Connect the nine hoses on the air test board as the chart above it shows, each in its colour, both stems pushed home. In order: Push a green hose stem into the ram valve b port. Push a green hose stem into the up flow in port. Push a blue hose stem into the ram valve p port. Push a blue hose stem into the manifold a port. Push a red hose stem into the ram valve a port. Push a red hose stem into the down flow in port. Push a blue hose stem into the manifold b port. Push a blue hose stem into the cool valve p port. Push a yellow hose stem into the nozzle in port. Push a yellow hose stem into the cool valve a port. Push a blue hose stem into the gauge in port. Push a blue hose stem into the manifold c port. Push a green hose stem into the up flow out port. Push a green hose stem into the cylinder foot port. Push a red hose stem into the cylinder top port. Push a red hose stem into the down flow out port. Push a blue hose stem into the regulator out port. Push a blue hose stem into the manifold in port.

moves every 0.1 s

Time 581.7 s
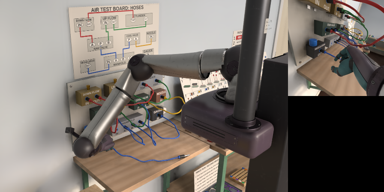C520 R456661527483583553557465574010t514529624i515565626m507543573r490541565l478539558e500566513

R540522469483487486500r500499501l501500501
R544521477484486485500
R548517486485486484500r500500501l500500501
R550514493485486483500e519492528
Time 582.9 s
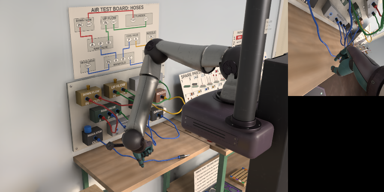C520 R503672522522597514504485599010t515529624i515565626m507543574r490540566l478539560e516555535

R550499523494486479500e517489515
R547499524495486479500
R545500526496486478500
R542500527497486478500
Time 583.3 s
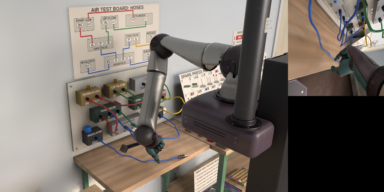C520 R518672530541590513486492599010t515529624i515565626m507543574r490540566l478539560e520551539

R541502527499486478500
R540504528499487478500
R543507531500488480500
R545510534501489482500e507510506
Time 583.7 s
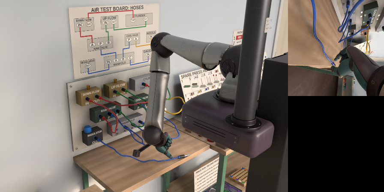C520 R531672539559579519471498596010t515529624i515565626m507543574r490540566l478539560e521551539

R543511533501492488500
R536510528501495493500
R524506519
hold
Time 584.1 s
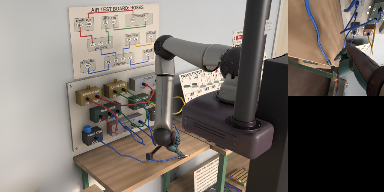C520 R542675548565572524464501593010t515529624i515565626m507543574r490540566l478539560e524554542

hold
hold
hold
R502504499500499500500i500498499
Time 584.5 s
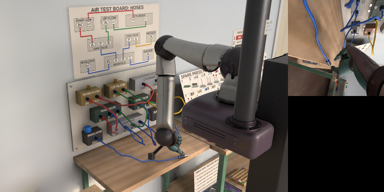C520 R543676549565571524464501593010t515529624i515565626m507543574r490540566l478539560e525554542

R502508499500498500500t500506499i501492498r500500499l501500499
R501513499t500499500i500499500r501500500l501500500
R501515499501498500500t500508498i501492498m500500499r500500499l500500499
R501514500t500499501i500503501m500501500r500500501l500500501
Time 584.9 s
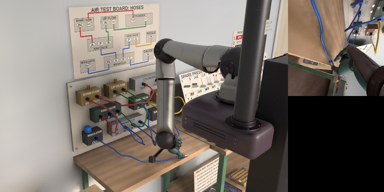C520 R544679549565571526462501593003t515533623i516559624m507543573r490540566l479539559e524557542

R501511500t500499501
Ri499505501
R501503499500500500500
R501501499r500500499
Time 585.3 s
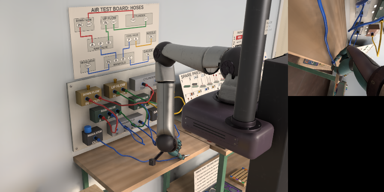C520 R544682549565571527462500592008t515531625i515563625m507544574r490540567l479539560e524560541

hold
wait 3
Rt500506500i500496501
hold
Rt500506500i501495500
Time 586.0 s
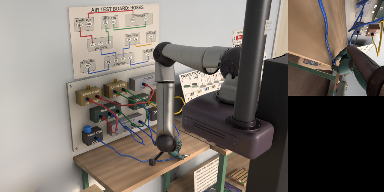C520 R544682549565571527462501592004t515534625i515561626m507544574r490540566l479539560e523560541

Rt500502499
Rt501509497i502489496m500499499r500500499l500500499
Rt502516494i503483494m500500497r500500497l500500497
Rt502520493i503480492l501500497
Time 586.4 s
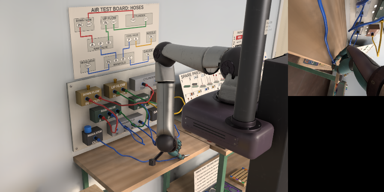C520 R544682549565571527462500592002t515535624i516559626m507544572r490540564l478539558e523560541

Rm500500497r500500497
Rm500500497r500500497l501501497
Rt501513495i502486495m500500497
Rt501509497i501491497m500500497r500500497
Rm500500497r500500497l500500498
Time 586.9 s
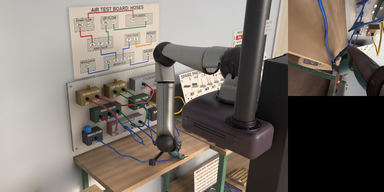C520 R544682549565571526462501592002t515535624i516559626m507544568r490540560l479540555e523560541

Rm500500497l500500498
Rm500500497r500501497l500500498
hold
R501498500m500501497l500501498
R500495500
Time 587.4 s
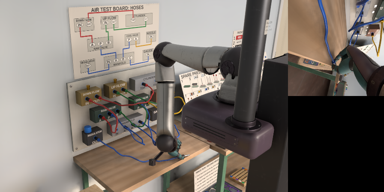C520 R544682549565571526462501592003t515534624i516559626m507544564r490541557l479541552e523560541

R499491499r499502499
R498486499
R498483499
R498484499
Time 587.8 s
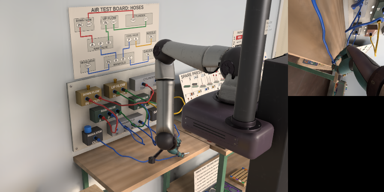C520 R543678549565571527462501592003t515534624i516559626m507545563r490543556l478541551e523557541

R499488499
hold
hold
hold
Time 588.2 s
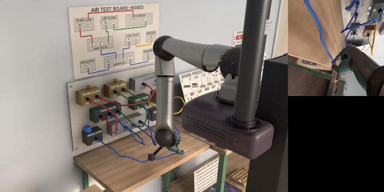C520 R542676549565571527462501592003t515534624i516559626m507545563r490543556l478541551e523554541

hold
hold
Re486497491
Re471493477
Re458490464
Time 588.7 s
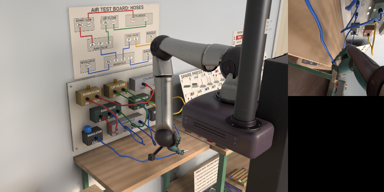C520 R543676549565571526462501592003t515534624i516559626m507545563r490543556l478541551e520553539

Re454491457
Rt502511497i502489497e453494453
Rt502513496i502487496e456497448
Rt502511497i502489497e458500444
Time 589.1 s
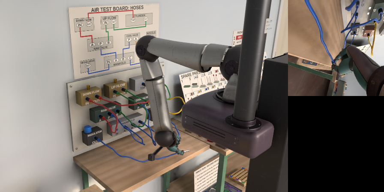C520 R543676549565571526462501592003t515535624i516559626m507545563r490543556l478541551e507551525

Rt501509497i501491497l500501500e462503443
Rt502511497i502489497e466506442
Rt502513496i502487496
R499498499500499500500t501510497i501491497e475511442
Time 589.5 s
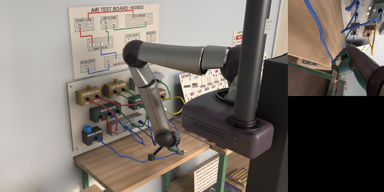C520 R543676549565571526462501592003t516535624i516559626m507545563r490543556l478542551e496553508

R496497497500496500500i501491497e480510448
R490495493500491501500e482506450
R482492487499485501500e488500460
R476489483499480502500
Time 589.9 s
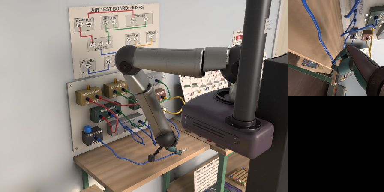C520 R539674547562572532453501588003t516534624i516559626m507545563r490543556l478542551e491555493

R471488479498476501500
R469488477497475500500
R469490477496475498500
R470492478494475496500
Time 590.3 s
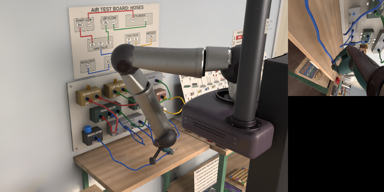C520 R529671541552572545432504573003t515534624i516559626m507545563r490543556l478542551e488552484

R471493479494475493500
R472495479493475491500
R472495479493475490500
R473495480493476490500
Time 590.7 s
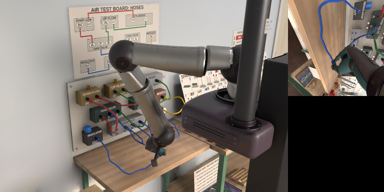C520 R520669534546571553416515552003t515534624i516559626m507545563r490543556l478542551e488547477

R474495482493477489500
R476496484494478487500
R477497487494479484500
R478498489495480483500
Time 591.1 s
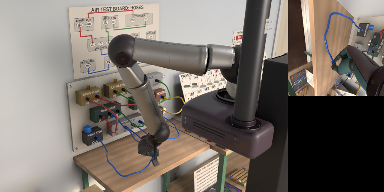C520 R513668530543569558410529532003t516534624i516559626m507545563r490543556l478542551e488542471

R479498490496480482500
R479498490496481481500
R479498490497481481500
R480498490497481481500
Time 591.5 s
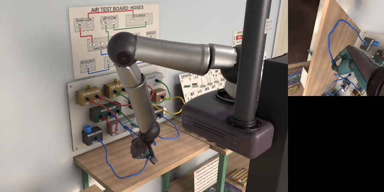C520 R505668527543562565414550510003t516535624i516559626m507545563r490543556l478542551e489539463

R481499492498481481500
R483499494499482480500
R484499497501482480500
R486499500502483479500
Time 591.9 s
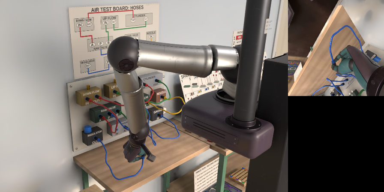C520 R499667526542553573426567494003t516535624i516559626m507545563r490543556l478542551e490541453

R487499502504483479500
R488500504505483479500
R489500504505483479500
R489500504506483479500
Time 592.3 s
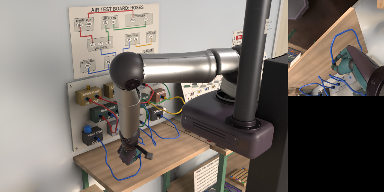C520 R495667527538540583445582486003t516535624i516559626m507545563r490543556l478542551e493549441

R489500505506483480500
R489500507507483480500
R489499510507483480500
R490499514509483481500
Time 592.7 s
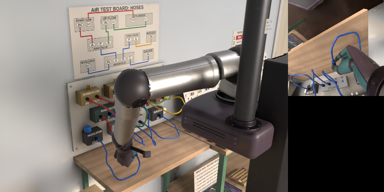C520 R491666530530527592467593484003t516535624i516559626m507545563r490543556l478542551e496558433

R490499519510483481500
R491499523511484482500
R490499526511484484500
R490498531510486486500
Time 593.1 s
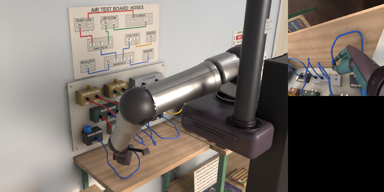C520 R487666537517511598487599491003t516535624i516559626m507545563r490543556l478542551e499569430

R490496536507489490500
R490493542505493493500
R490490547
R488489546501499498500
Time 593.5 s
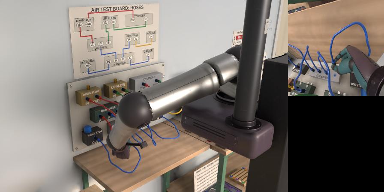C520 R483664549510505599495600496003t516535624i516559626m507545563r490543556l478542551e498575436

R487490543t500509498
R487492534500501500500e489498531
R489495524e493500523
R492496515e497502513
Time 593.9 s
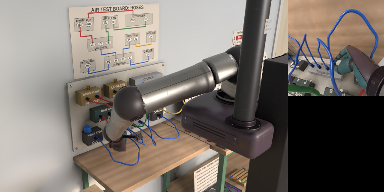C520 R479661560511504599496600496003t515534625i516559626m507545563r490543556l478542551e494574446

Rt500511496i502488496
Rt500513495i502487495
Rt501515495i503485494
Rt501517495i503483494
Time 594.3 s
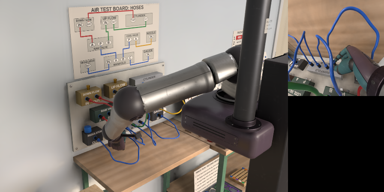C520 R478661561510504599495600496003t515535624i516559625m507545563r490543556l478542551e494575447

Rt502518494i503482493
Rt502519493i503481493
hold
hold
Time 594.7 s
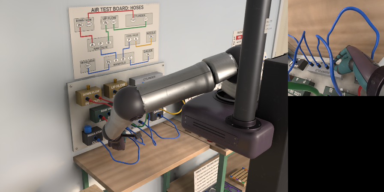C520 R478661561510504599495600496002t515535624i516559626m507545563r490543556l478542551e494575447

hold
hold
R499500503498500499500
R497499506497500498500
R494499509497500498500
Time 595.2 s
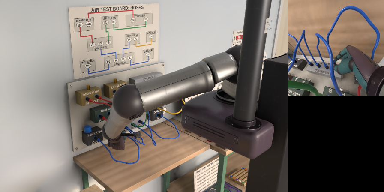C520 R477661562510505599497600495002t515535624i516559626m507545563r490543556l478542551e493574449

R492499511497500498500
R492499510
R494499509
R496499506
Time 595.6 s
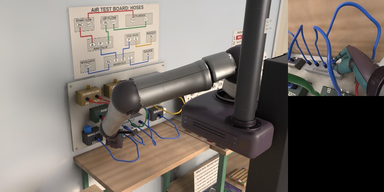C520 R475661565510507599498600493002t516535624i516559626m507545563r490543556l478542551e492573453

hold
hold
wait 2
R501499501t503527488i505472486m500500501
R501499502t504534483i507466481
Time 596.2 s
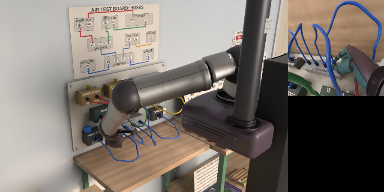C520 R474661565510507599498600493002t516536624i516559626m507545563r490543556l478542551e491573454

R499499504i507465481
R497499506t504535483
R495498508i507465481m500500499
R495498508
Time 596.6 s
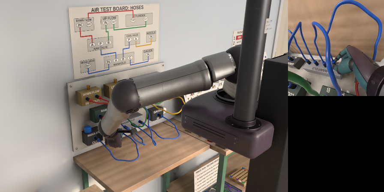C520 R473661566510507599498600493001t516536624i516558625m507545563r490543556l478542551e491573456

R496498507
hold
R499499504
hold
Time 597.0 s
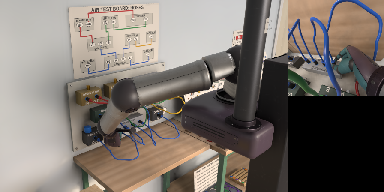C520 R472661567510507599498600493001t516536624i516558626m507545562r490543556l478542551e491573457

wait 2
Rt503532484i506468483
Rt501515495i502485495
Rt500499500i500501500
R501499501t500497500i500502500
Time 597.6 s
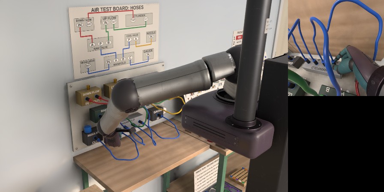C520 R472661568510507599498600493002t517535625i516560626m507545562r490543556l478542551e491573457

Rt500496500i500504500
R502499501t500496500
hold
Rt499498500m500499504r500498503l501498502
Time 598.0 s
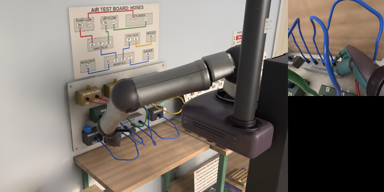C520 R472661568510507599498600493009t517531625i516563626m507545562r490543556l478542551e491573457

R501499500r501497504l500499503
R501499500t499500500m499499508r500498506l501498505
R502499499m499500505l500499503
R503499499500499502500l501498504
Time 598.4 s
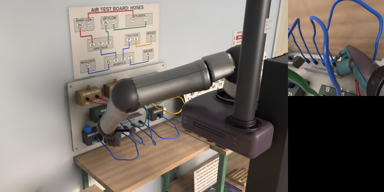C520 R472661568510507599498600493009t516530625i516564626m506544570r490540562l478540556e491573457

R505500498499497504500m500500502r500500502
R506500497498495507500t499500500m500500502r500500502l501499503
R507501497498494508500m500500502r500500502
R506500498498495506500m500500502r500500502
